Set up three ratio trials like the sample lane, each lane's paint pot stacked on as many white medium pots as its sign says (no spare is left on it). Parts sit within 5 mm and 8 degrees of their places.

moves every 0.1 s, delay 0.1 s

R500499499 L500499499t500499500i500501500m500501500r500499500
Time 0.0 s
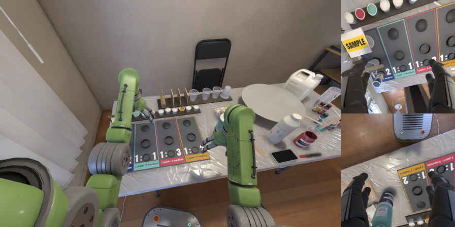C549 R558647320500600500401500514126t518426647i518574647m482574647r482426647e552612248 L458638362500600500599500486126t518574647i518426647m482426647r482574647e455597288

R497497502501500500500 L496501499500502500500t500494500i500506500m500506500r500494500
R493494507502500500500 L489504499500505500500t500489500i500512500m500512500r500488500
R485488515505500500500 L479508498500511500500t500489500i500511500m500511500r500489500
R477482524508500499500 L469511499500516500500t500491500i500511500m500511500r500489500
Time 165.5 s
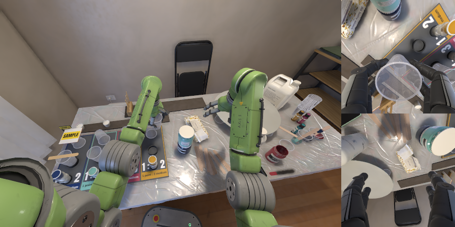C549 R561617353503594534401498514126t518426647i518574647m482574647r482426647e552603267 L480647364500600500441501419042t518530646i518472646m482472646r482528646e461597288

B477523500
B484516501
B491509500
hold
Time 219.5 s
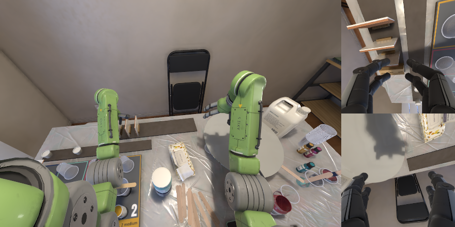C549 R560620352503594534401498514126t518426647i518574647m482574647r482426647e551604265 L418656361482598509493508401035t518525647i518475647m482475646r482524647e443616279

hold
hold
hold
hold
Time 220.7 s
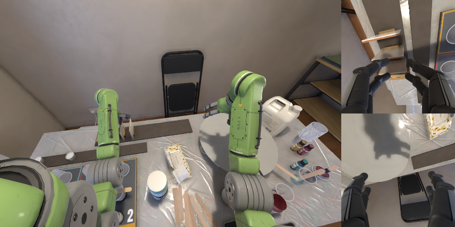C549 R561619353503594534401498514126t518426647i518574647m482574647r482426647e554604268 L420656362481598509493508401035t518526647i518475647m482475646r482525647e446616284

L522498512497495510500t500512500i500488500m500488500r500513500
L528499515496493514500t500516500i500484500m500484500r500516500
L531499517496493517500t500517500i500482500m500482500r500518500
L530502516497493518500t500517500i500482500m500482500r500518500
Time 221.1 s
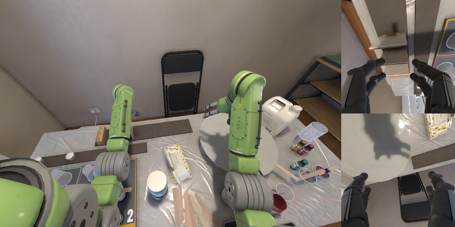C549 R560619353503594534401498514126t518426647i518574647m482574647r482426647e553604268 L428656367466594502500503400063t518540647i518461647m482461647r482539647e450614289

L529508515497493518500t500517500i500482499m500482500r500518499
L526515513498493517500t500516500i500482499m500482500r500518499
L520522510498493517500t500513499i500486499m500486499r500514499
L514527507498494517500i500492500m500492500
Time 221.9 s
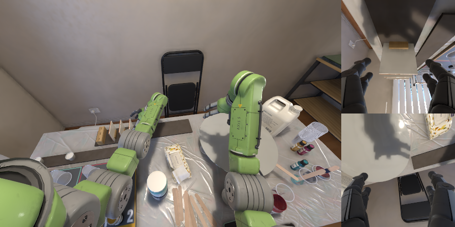C549 R560619352503594534401498514126t518426647i518574647m482574647r482426647e553604267 L441669374430571488516500401118t519567647i518433647m482433647r482567647e466609307

hold
hold
hold
hold
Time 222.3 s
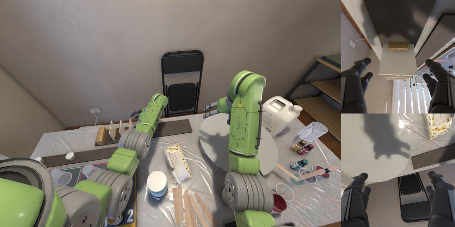C549 R560619352503594534401498514126t518426647i518574647m482574647r482426647e553604268 L441669375430571489516500401118t519567647i518433647m482433647r482567647e467610308

L499500499
hold
L499499499500499500500
hold
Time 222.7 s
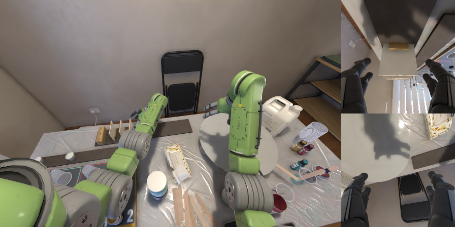C549 R560619352503594534401498514126t518426647i518574647m482574647r482426647e553604268 L440669374431571489516500401118t519567647i518433647m482433647r482567647e467610308

hold
hold
L495504497
L489510495
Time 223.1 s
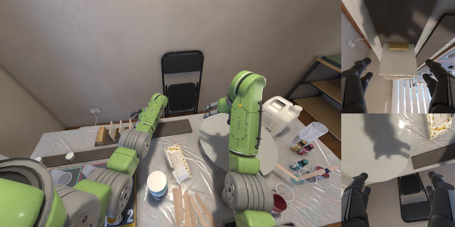C549 R560619352503594534401498514126t518426647i518574647m482574647r482426647e553604268 L440669375431571488517500401118t519567647i518433647m482433647r482567647e467609308

L483517494
L480519495
L483515497
L489510498
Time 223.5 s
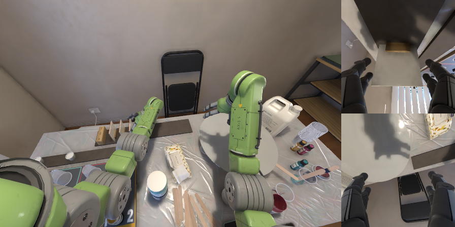C549 R560619352503594534401498514126t518426647i518574647m482574647r482426647e553604268 L433677373431571488517500401118t519567647i518433647m482433647r482567647e463613307

L495505498
hold
hold
hold
hold
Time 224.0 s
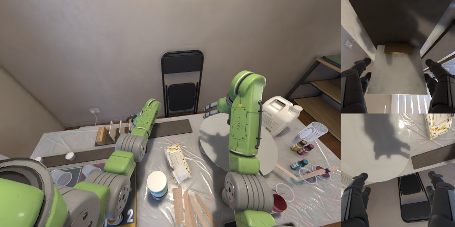C549 R560619352503594534401498514126t518426647i518574647m482574647r482426647e553604268 L431678373431571488517500401118t519567647i518433647m482433647r482567647e463614306

Lt500494500i500505500m500505500r500495500
Lt500488500i500511500m500511500r500489500
Lt500489500i500511500m500511500r500488500
Lt500493500i500511500m500511500r500489500
Li500499500m500511500r500488500
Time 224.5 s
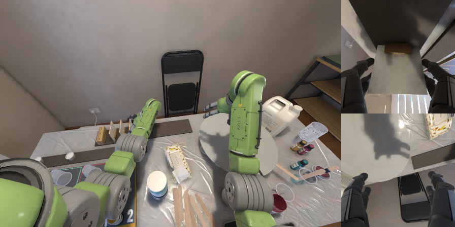C549 R560619352503594534401498514126t518426647i518574647m482574647r482426647e553604268 L431678373431571488517500401098t519556647i518443647m482444647r482556647e463614306

Lt500505500i500503500m500502500r500498500
Lt500498501i500513501m500508501r500492501
Lt500491501i500522500m500515500r500485500
L500494498t500488501i500523500m500517499r500482499
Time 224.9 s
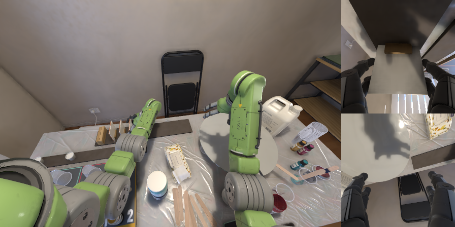C549 R560619352503594534401498514126t518426647i518574647m482574647r482426647e553604268 L432678373431571488517500401098t518558647i518445647m482450647r482550647e463614306

L500484498m500512500r500485500
L500475499500501498500i500523500m500508500r500488500
L499469498500501493500t500489501
L497472496499501487500
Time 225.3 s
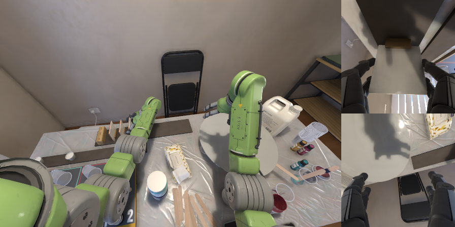C549 R560619352503594534401498514126t518426647i518574647m482574647r482426647e553604267 L432672372432572489516500401095t518557647i518446647m482457647r482545646e461613303

L496478495498501482500
L495484493498502480500
L495487493498502480500
L495488493498502479500
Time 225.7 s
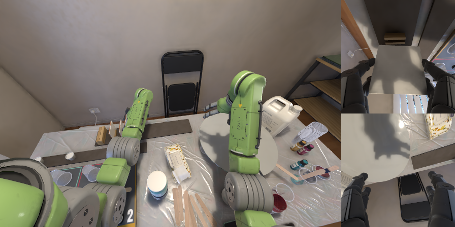C549 R560619352503594534401498514126t518426647i518574647m482574647r482426647e553604268 L431664371452587489512494401095t518557647i518446647m482457647r482545646e455610300

L495488493498502479500
L495488492499502479500e482492498
L495488492499503480500
L494488492500503479500
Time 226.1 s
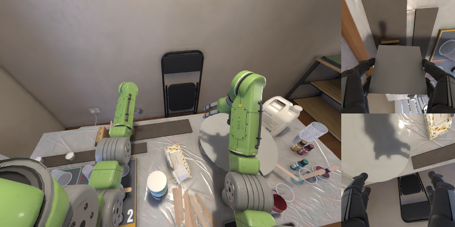C549 R560619352503594534401498514126t518426647i518574647m482574647r482426647e553604268 L430660368479597488506489401095t518557647i518446647m482457647r482545646e448606298

L494489493500502479500
L495489492500502479500
L495489492500503480500
L495490493500502483500
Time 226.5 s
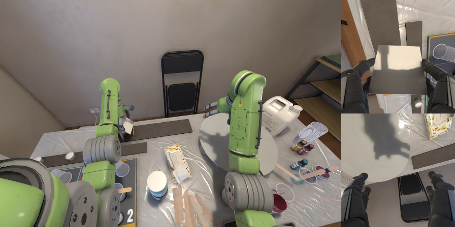C549 R560619352503594534401498514126t518426647i518574647m482574647r482426647e553604268 L428656366504599489500489401095t518557647i518446647m482457647r482545646e442602297

L496492494500501487500
L499494496500501492500
L500496497
hold
